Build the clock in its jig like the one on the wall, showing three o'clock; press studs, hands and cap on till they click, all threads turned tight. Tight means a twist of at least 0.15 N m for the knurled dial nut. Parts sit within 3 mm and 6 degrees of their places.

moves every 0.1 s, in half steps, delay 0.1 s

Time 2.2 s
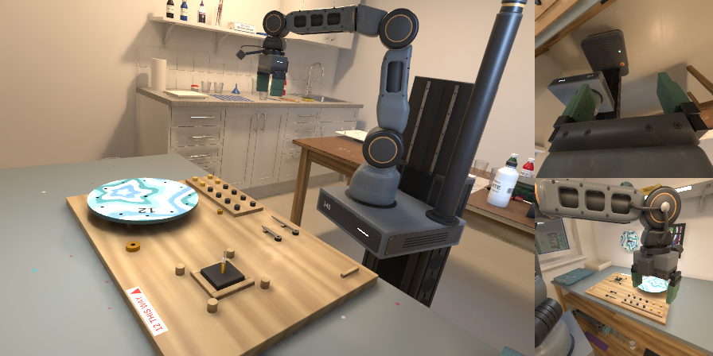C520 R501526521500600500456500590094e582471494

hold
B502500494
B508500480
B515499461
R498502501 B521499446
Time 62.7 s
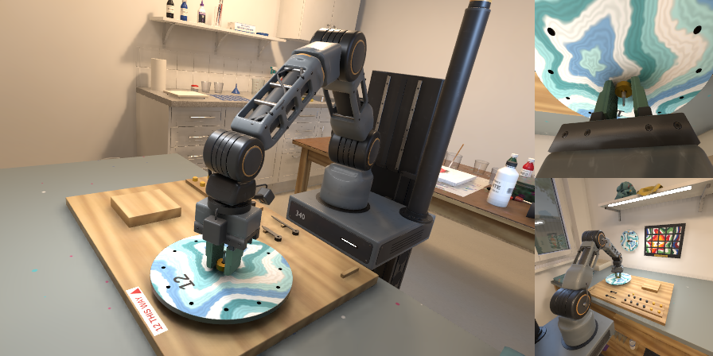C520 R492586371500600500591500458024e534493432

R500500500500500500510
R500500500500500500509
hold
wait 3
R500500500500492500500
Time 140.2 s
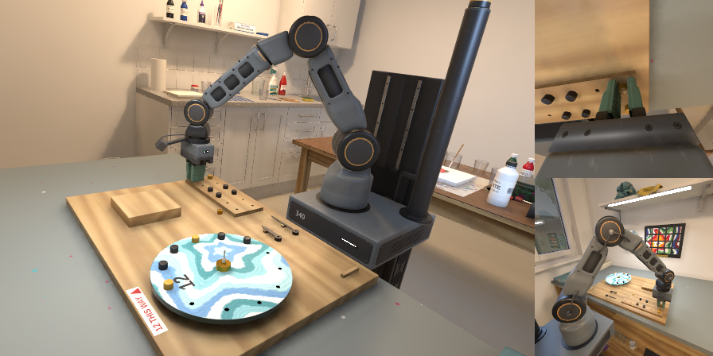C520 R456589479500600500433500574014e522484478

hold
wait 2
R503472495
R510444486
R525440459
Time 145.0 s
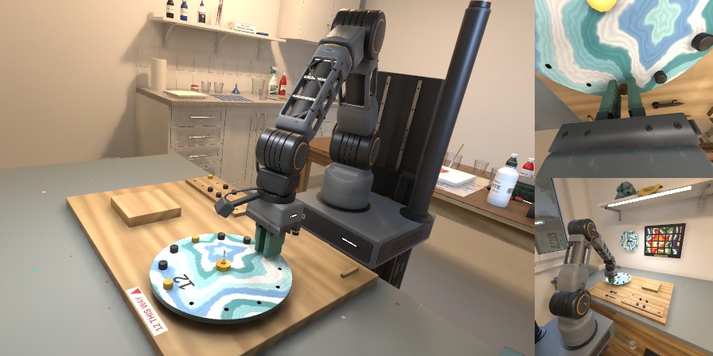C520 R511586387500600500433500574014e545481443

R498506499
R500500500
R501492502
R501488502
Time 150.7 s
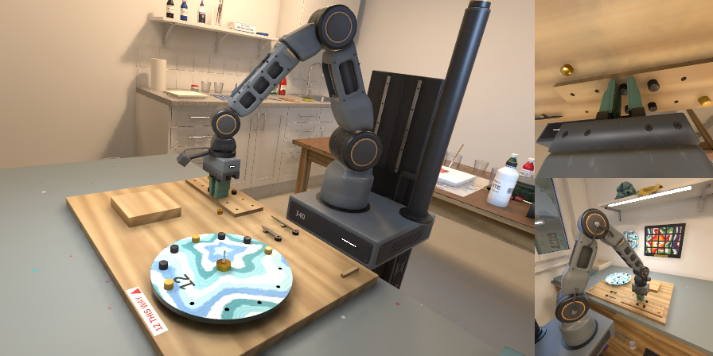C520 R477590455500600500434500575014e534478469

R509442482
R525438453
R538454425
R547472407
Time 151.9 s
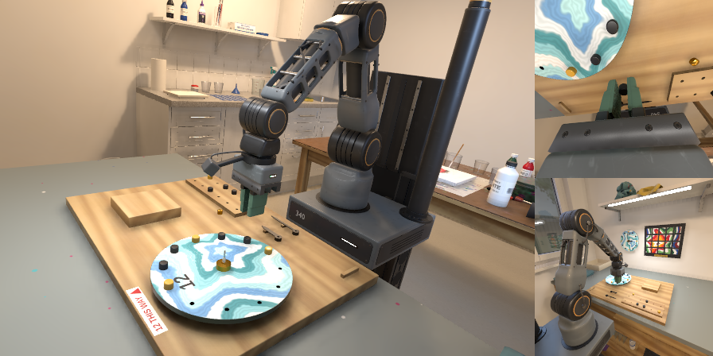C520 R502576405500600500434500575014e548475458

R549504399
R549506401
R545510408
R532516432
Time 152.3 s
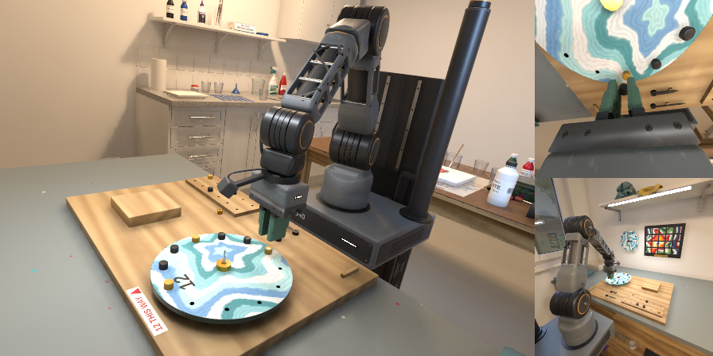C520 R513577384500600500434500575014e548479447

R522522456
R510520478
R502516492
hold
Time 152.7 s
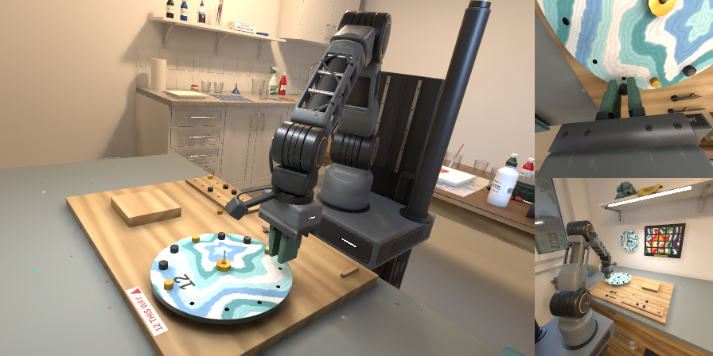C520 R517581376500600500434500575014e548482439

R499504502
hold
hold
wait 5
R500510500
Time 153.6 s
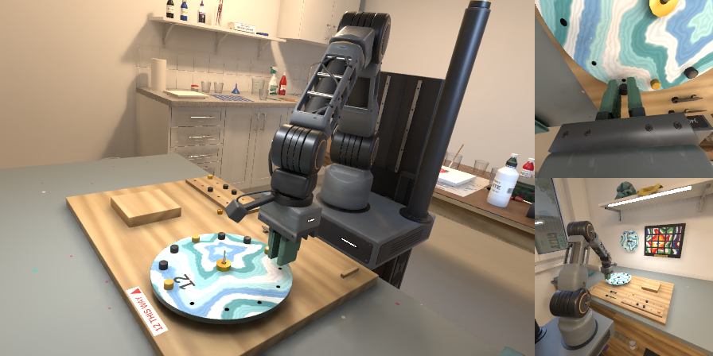C520 R517582376500600500434500575014e547483439

R500518500
R500520500
R498514499
R496508499
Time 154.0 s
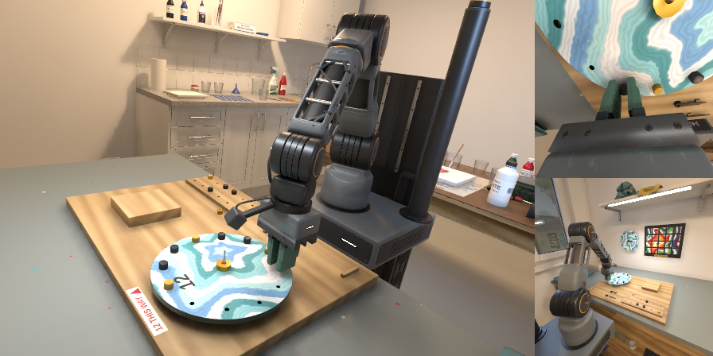C520 R517585376500600500434500575014e547484438

R494506498
R494508498
R494512498
R496516499
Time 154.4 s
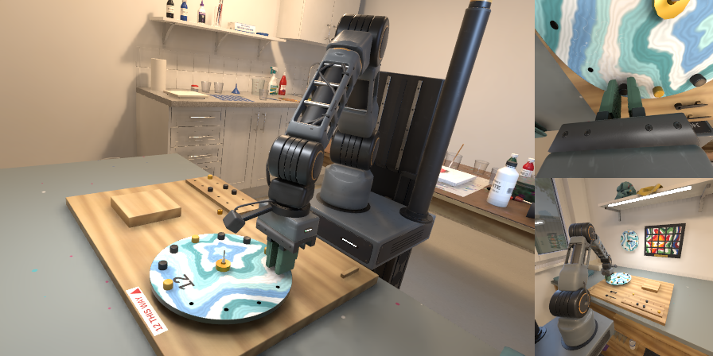C520 R516586376500600500434500575014e546485437

R496520499
R494518498
hold
R498508499
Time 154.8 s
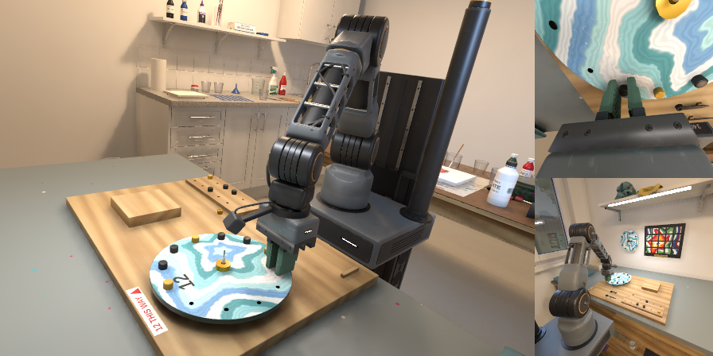C520 R516587376500600499434501575014e546485436

R500500500
R502494501
R501488502
hold
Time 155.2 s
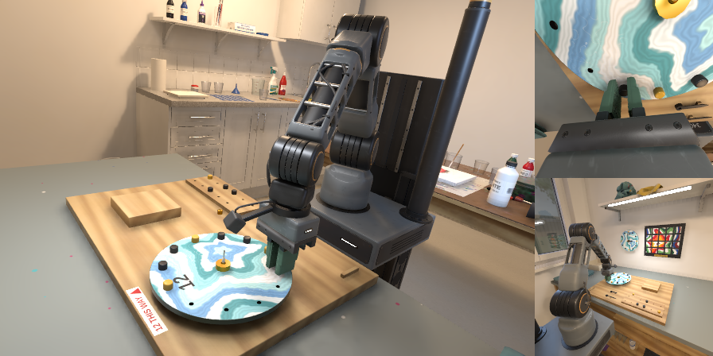C520 R516586376500600500434500575014e546484437

R500494500
hold
hold
hold
R500504500
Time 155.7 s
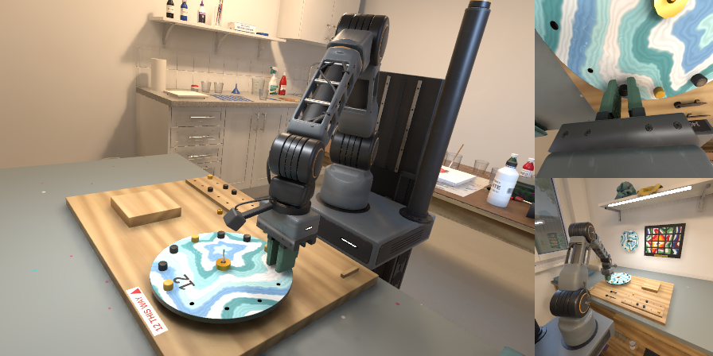C520 R516585376500600500434500575014e546484437

R500506500500500500512
R500504500
hold
hold
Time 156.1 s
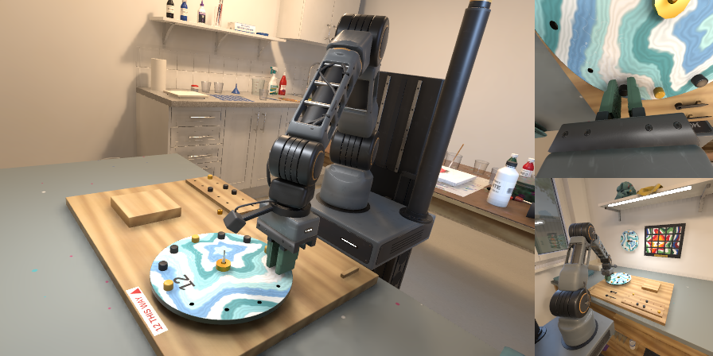C520 R516586376500600500434500575014e546484437

hold
hold
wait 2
R497480512
R490462528
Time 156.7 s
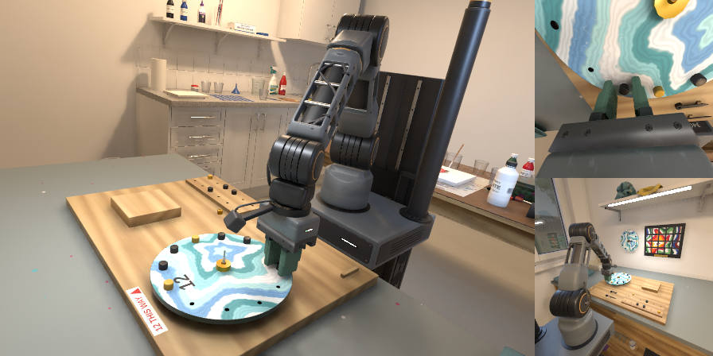C520 R517586376500600500434500575026e546484437

R481464557
R472480582
R467492595502498501500
R466496597
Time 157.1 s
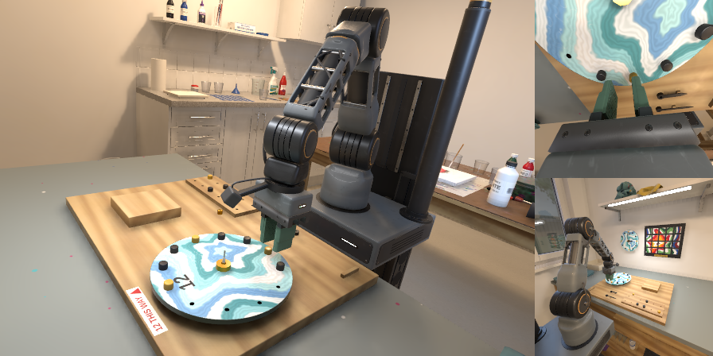C520 R513580387500600500434501575026e548479447

R466500597
R466500597
R466500597
R466502597
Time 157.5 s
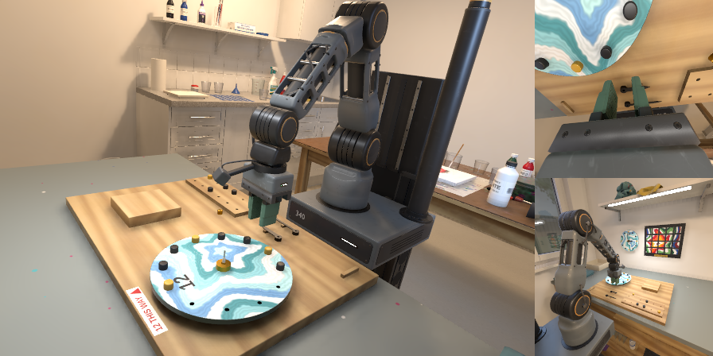C520 R506579408500600500433500574026e549475458

R466502597
R464500596
R464500596
R466500597
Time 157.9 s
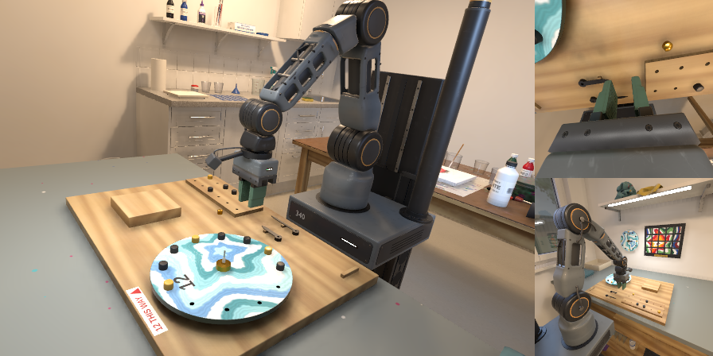C520 R498579429500600500433500574026e551473466

R466502597
R467504595
R466506588
R470510581
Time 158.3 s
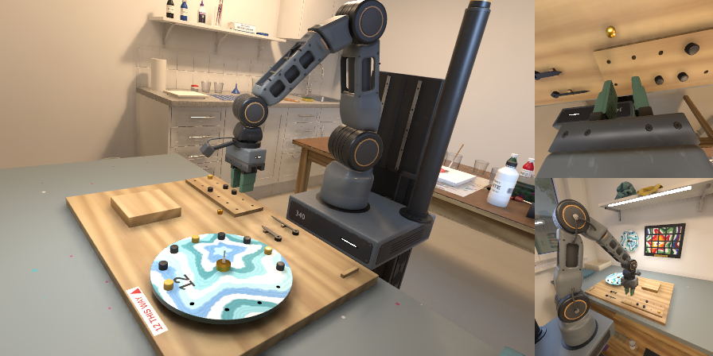C520 R491580450500600500433500574026e551472471

R479516556
R485518533
R492518514
R497514505
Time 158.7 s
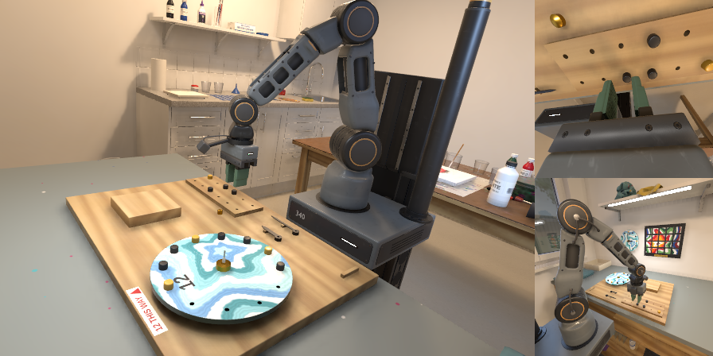C520 R487583463500600500433500574026e547473473

R500508500
hold
hold
hold
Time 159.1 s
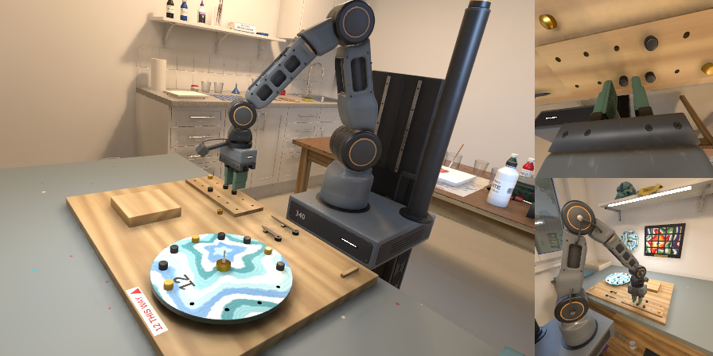C520 R487585463500600500433500574026e545473473

R500510500
R500522500
R500524500
R500520500
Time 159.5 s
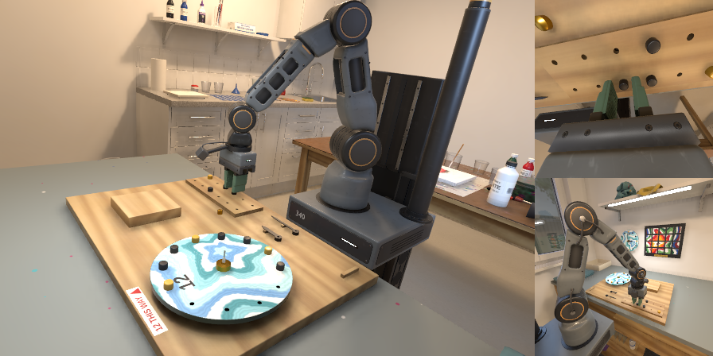C520 R487588463500600500433500574026e544474473

R500510500
hold
hold
R500500500500502500474
hold
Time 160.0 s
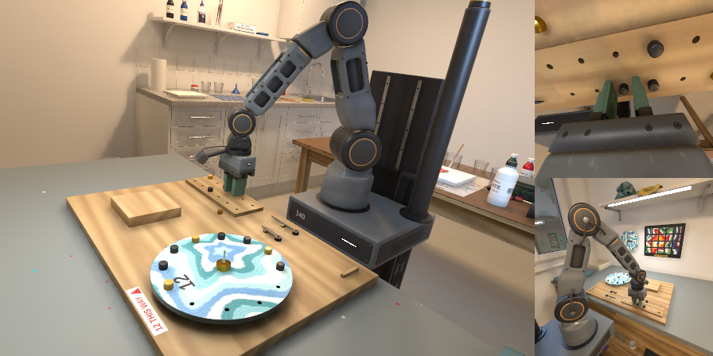C520 R487589463500600500433500574026e541475473

hold
hold
hold
hold
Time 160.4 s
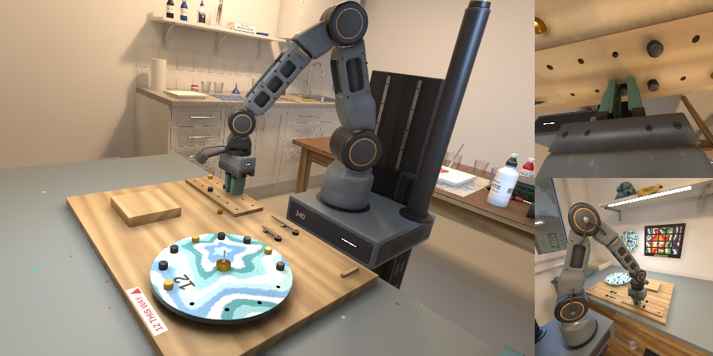C520 R487589463500600500434500575014e541475473

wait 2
R502472494
R504446485
R516440457
R521452427
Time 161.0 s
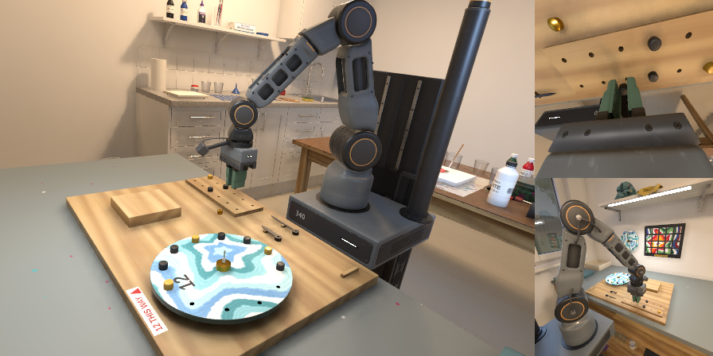C520 R487582461500600501434499575014e546473473

R526468408
R530484400
R531496399
R529500398
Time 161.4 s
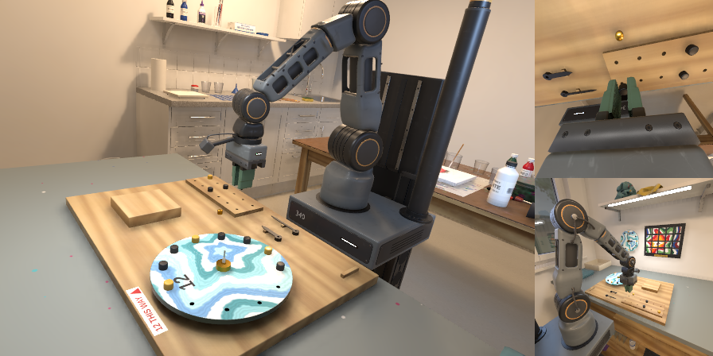C520 R493576441500600501434499575014e552472471

R529502398
R529500398
R531500397
R531502399
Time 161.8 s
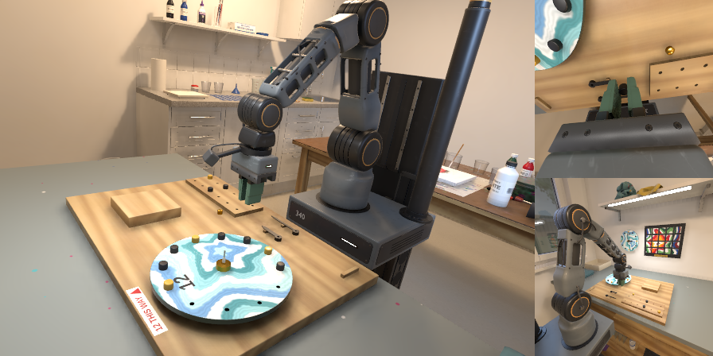C520 R499576419500600501434499575014e550473464

R531502399
R529500398
R529500398
R529502398
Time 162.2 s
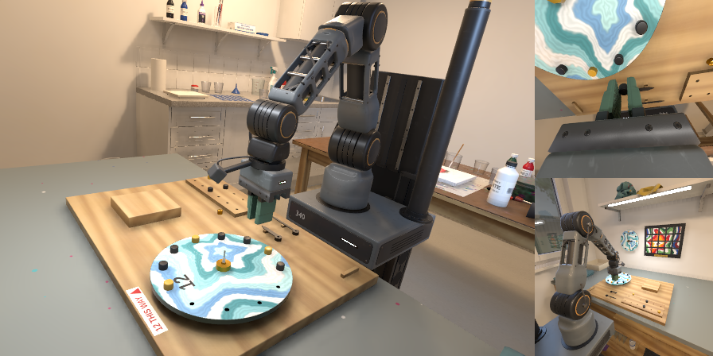C520 R506576397500600501434499575014e548476454

R529502398
R529504398
R530506402
R527510414
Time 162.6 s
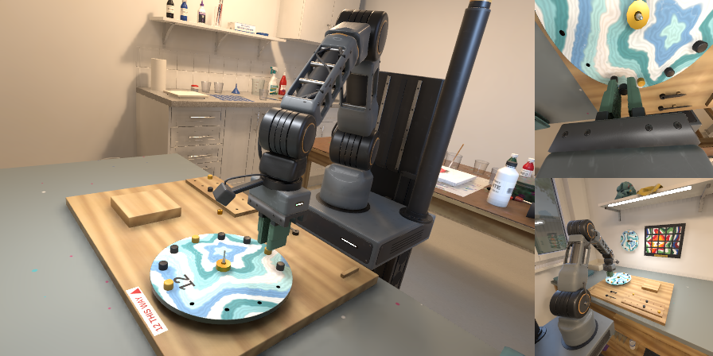C520 R512576375500600501434499575014e546482441

R518516439
R510522461
R503520482
R502514494
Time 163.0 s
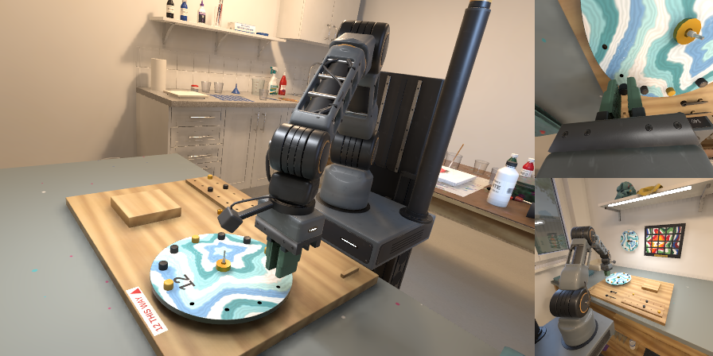C520 R516580363500600501434500575014e546488432

R500508500
hold
hold
hold
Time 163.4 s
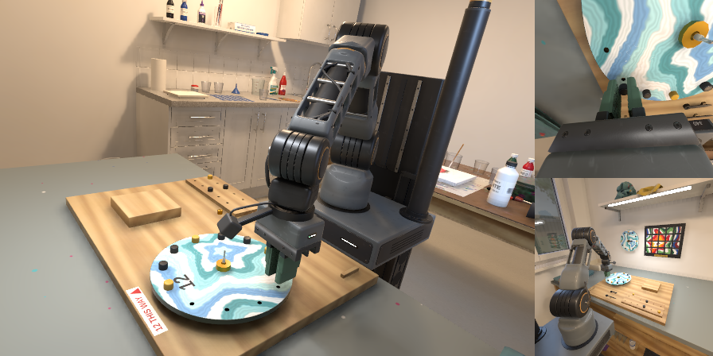C520 R516582363500600500434500575014e545489431

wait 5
R500510500
R501518498
R499520498
R498514499
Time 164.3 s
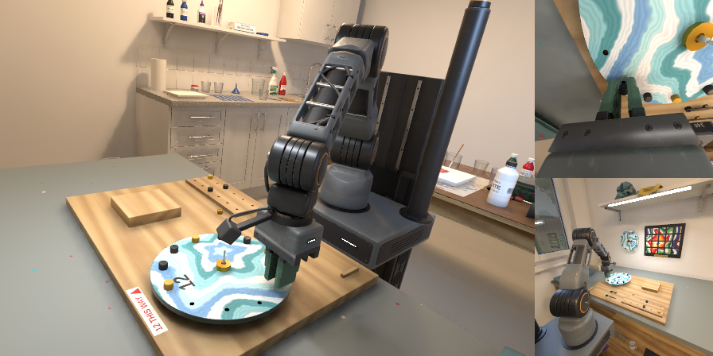C520 R516584363500600501434500575014e545490430

R496510501
R495506503
R496508501
R496512501
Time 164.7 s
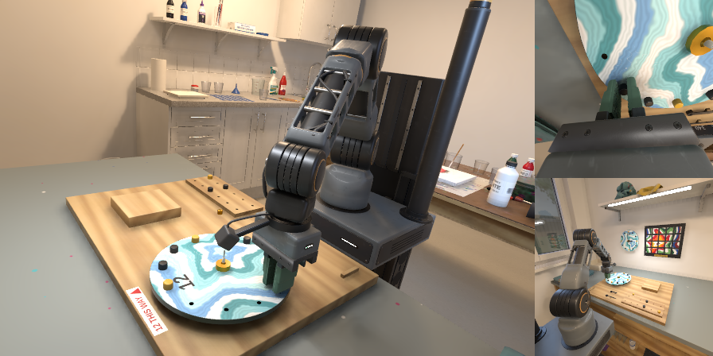C520 R515586363500600500434500575014e544491429

R496516501
R495518503
hold
R495516503
R498510501
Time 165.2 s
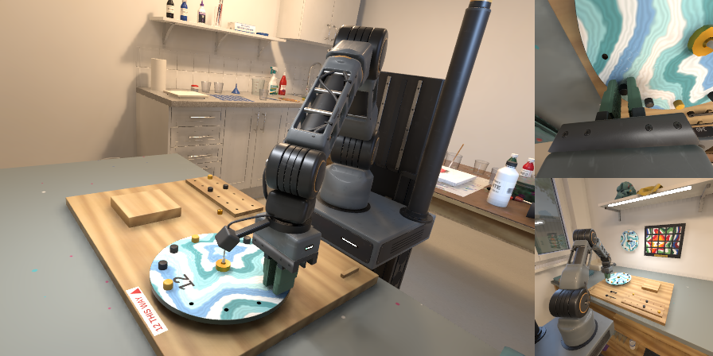C520 R515587363500600500434500575014e544491429

R500502500
R502496501
R502490501
R500490500
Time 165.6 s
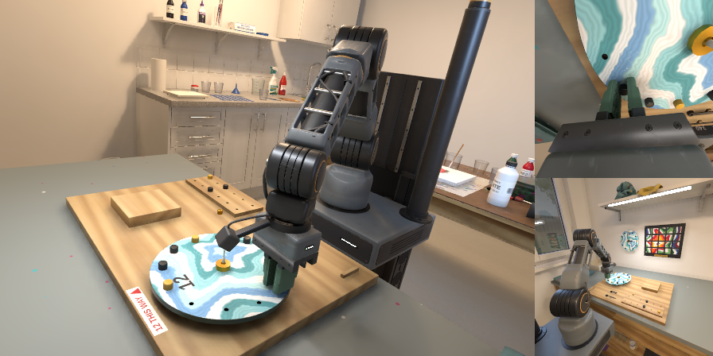C520 R515586363500600500434500575014e545491429

R500494500
hold
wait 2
R500502500
R500504500499500502512
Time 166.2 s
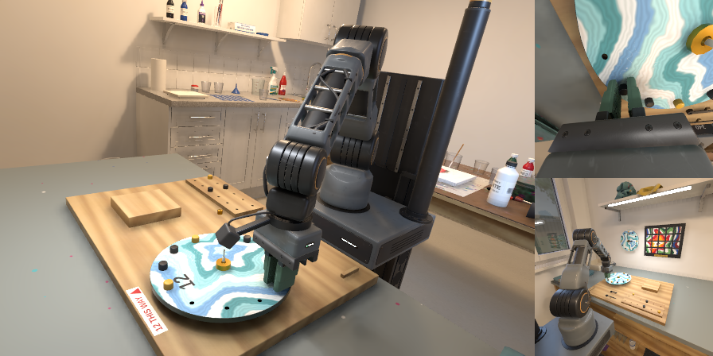C520 R515585363500600500434500575014e545490429

hold
R500500500
hold
hold
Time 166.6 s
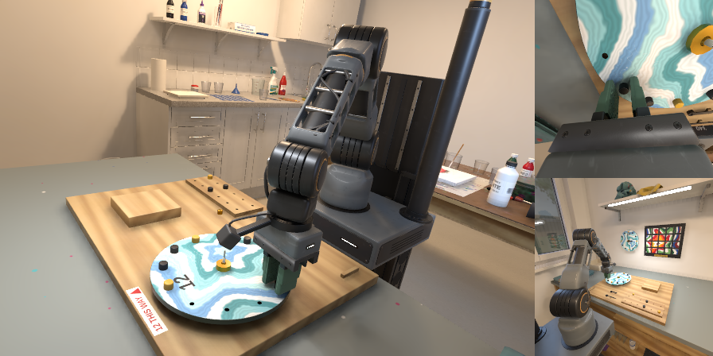C520 R516586363500600500434500575025e545490429

hold
R494480515
R487462532
R475464562
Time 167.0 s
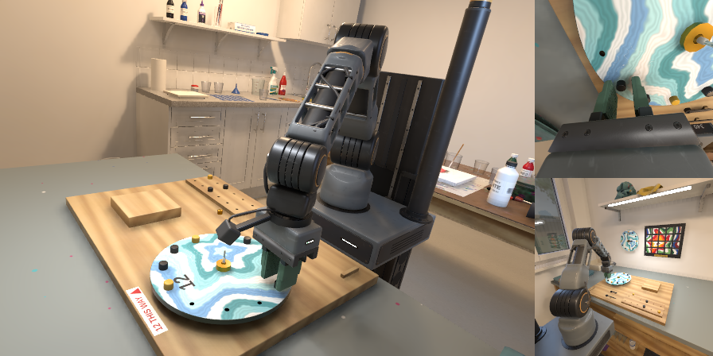C520 R515583365500600500434500575026e545489430

R465482586
R460494597
R459498599
R459498599
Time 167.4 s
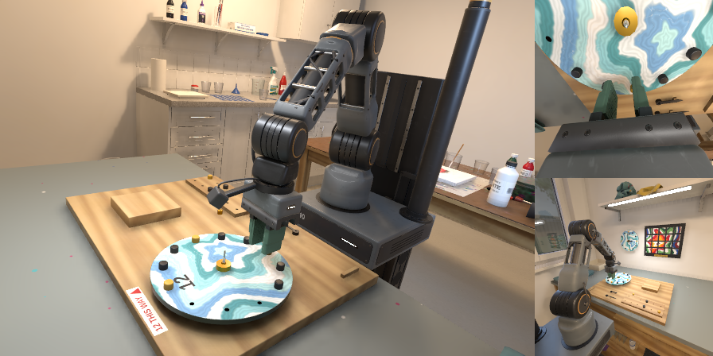C520 R507579383500600500434500575026e545482442

R459500599
R459500599
R459500599
R459500601
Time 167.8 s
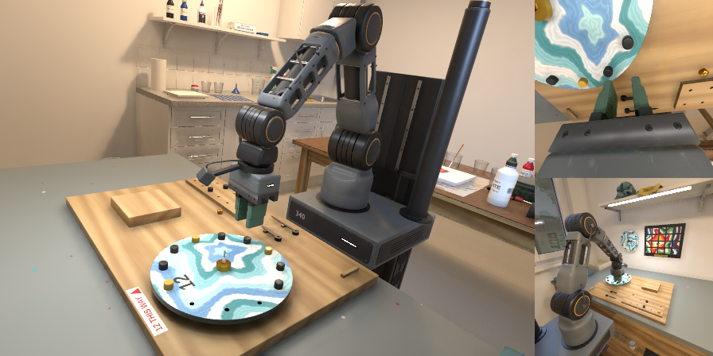C520 R499579404500600499434500575026e545477453

R459500599
R459502599
R459502599
R457500600500498500500
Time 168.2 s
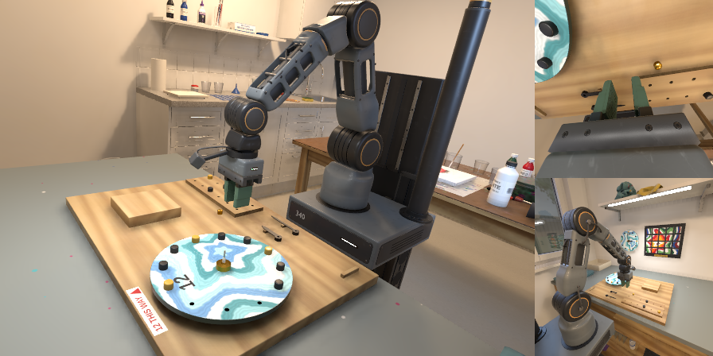C520 R490579426500600499434500575026e545475462

R457500598
R459500599
R457500598
R457500598
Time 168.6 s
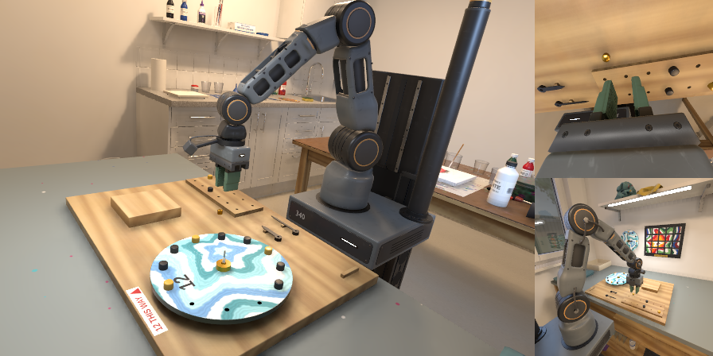C520 R482579448500600499433501574026e544474469

R457500598
R457500600
R457502600
R458504595
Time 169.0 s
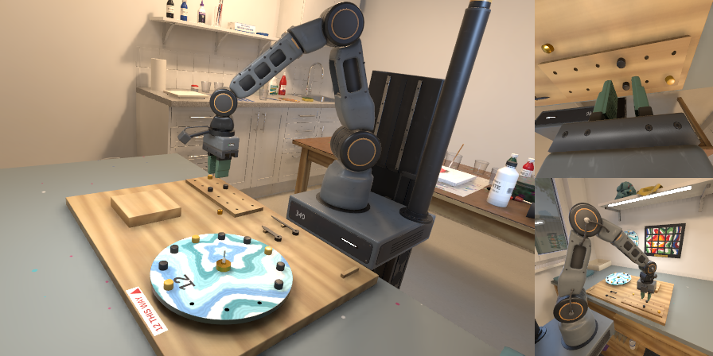C520 R473579469500600499433501574026e540475474

R463510585
R473516563
R481520540
R489518518
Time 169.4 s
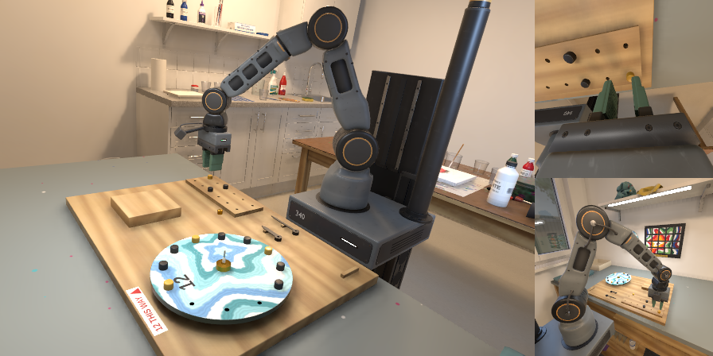C520 R467582485500600499433501574026e533478479

R497514505
R500508500
hold
hold
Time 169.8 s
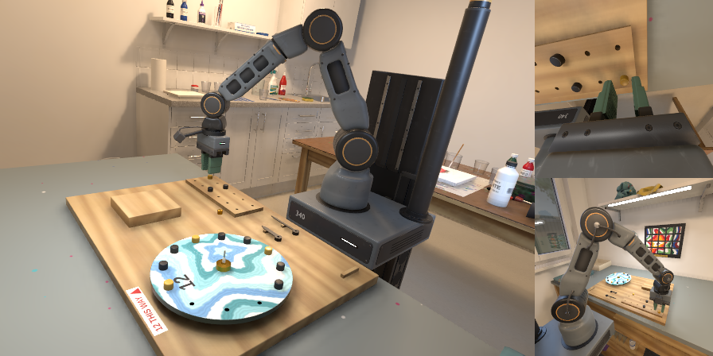C520 R466585487500600499433500574026e531479481

hold
R498510499
R498522499502502501500
R500524500
R500518500
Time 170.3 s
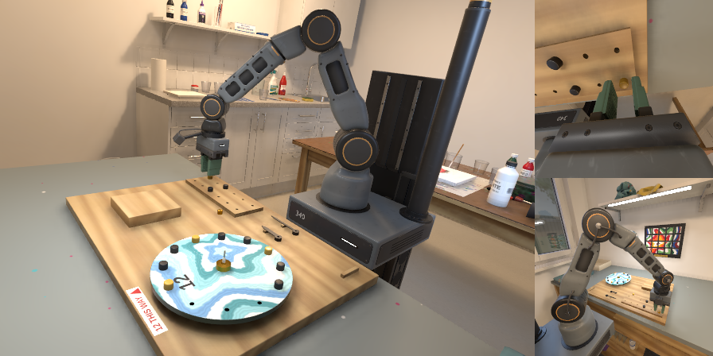C520 R466587487500600500433500575026e529480481

R500510500
hold
hold
R500500500500500500474
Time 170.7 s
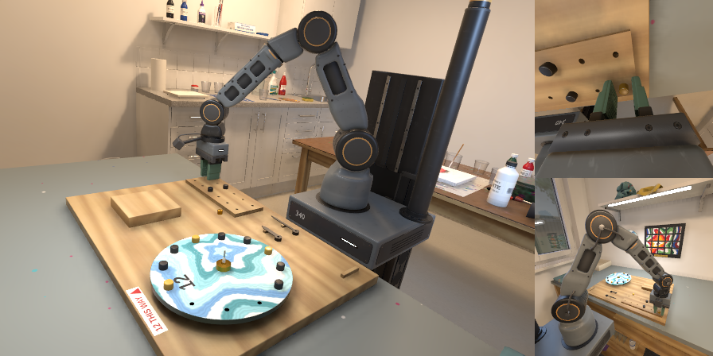C520 R466589487500600500434499575026e528480481

hold
hold
hold
hold
hold
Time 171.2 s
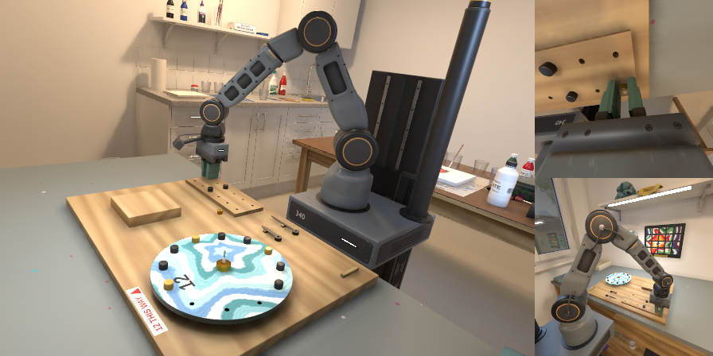C520 R466589487500600500434499575014e528481481

hold
hold
R501470496
R506440487
R515430460
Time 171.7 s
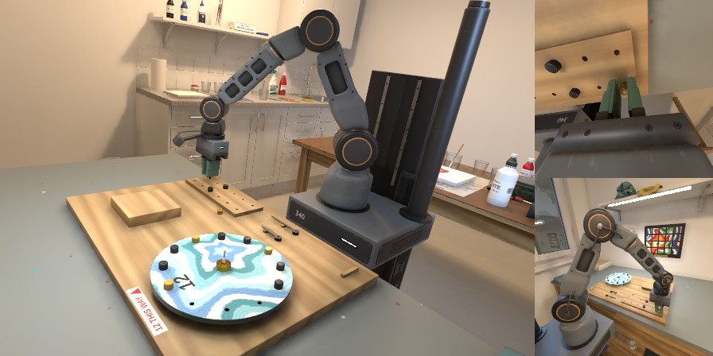C520 R466585486499600500434499575014e529480480

R522440431
R528460410
R533480399
R533494397499500498500
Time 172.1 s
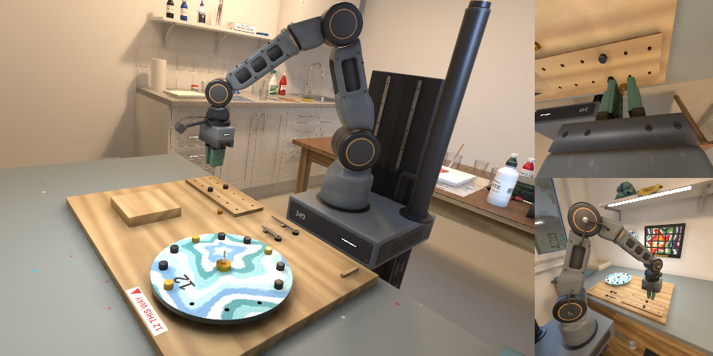C520 R471574471499600501434499575014e540475476

R533500397
R534500395
R534500395
R534502395
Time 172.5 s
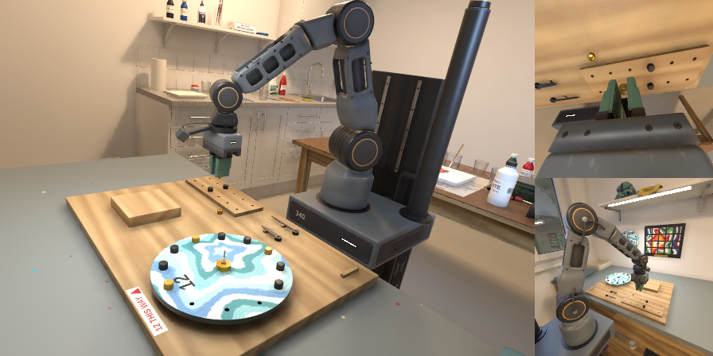C520 R478573448500600501434499575014e544474470

R534502395
R534502395
R532500395
R532502395
